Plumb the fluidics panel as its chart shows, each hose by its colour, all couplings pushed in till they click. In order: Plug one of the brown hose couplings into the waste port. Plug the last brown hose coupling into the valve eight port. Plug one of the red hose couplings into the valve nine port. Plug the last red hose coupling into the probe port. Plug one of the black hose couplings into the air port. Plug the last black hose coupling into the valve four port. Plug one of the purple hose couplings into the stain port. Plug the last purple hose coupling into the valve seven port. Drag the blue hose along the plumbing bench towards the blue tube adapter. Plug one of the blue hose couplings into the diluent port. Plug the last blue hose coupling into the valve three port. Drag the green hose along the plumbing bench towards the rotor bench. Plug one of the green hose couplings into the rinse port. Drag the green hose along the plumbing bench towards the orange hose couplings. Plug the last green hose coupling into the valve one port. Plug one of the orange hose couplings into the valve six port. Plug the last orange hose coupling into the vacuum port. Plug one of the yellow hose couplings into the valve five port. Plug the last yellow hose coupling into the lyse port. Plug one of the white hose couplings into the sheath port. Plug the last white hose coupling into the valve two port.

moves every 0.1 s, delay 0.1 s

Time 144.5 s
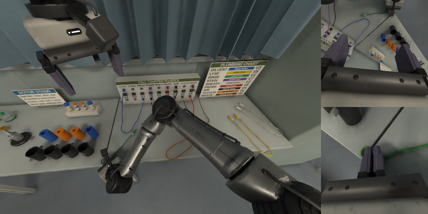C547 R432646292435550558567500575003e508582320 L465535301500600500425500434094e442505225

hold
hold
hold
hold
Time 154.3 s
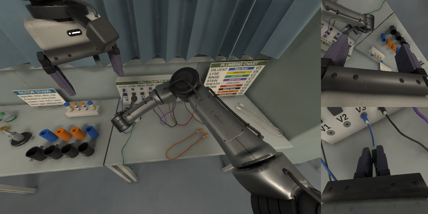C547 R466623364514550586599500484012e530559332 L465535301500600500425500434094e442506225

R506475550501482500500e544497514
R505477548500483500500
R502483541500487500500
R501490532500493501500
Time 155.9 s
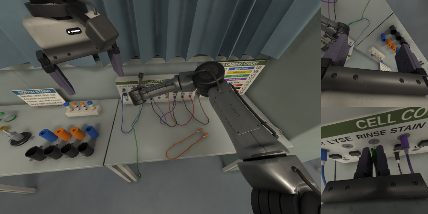C547 R468612390491549586599500510012e546557337 L465535301500600500425500434094e442505225

hold
hold
hold
R500500501
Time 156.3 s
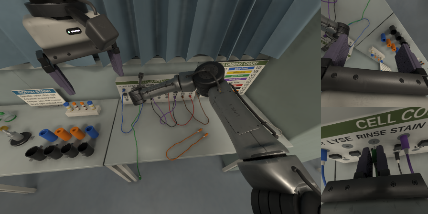C547 R468612390491549586599500510012e546557337 L465535301500600500425500434094e442505225

R500499505501500500500
R500499508
R499499509501499500500
R499499509
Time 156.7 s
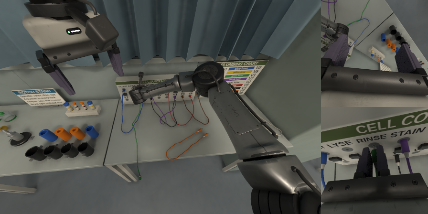C547 R468612392491548587599500511012e546557337 L465535301500600500425500434094e442505225

R499498511501500500500
R499496516502500500500
R498495521503500500500e498512502
R498493526504500501500
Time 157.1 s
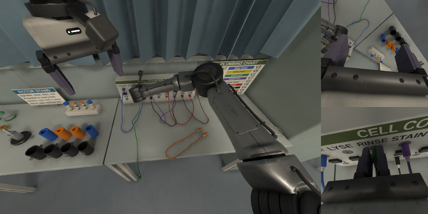C548 R467612394491549587599499511012e545559338 L465535301500600500425500434094e442505226

hold
R499494520
R500496510503500501500
R500499502501500501500
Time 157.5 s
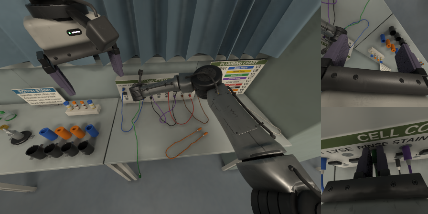C548 R467612395491549587599499511012e546560338 L465535301500600500425500434094e442505226

R500500500
hold
hold
hold
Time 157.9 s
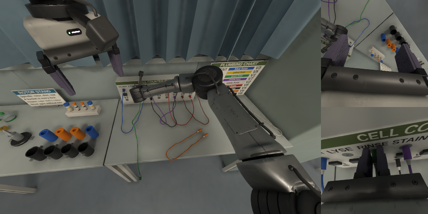C547 R467612395490548587599500511012e546561337 L465535301500600500425500434094e442506225

R501500500500500500513
hold
hold
hold
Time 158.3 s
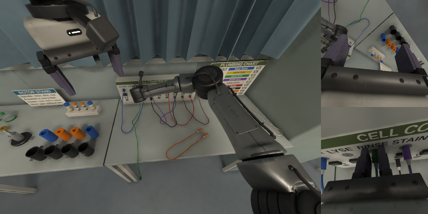C547 R468612395490548587599500511025e546561337 L465535301500600500425500434094e442506225

R500499498
R500492488
R501486477
R502483468500497500500
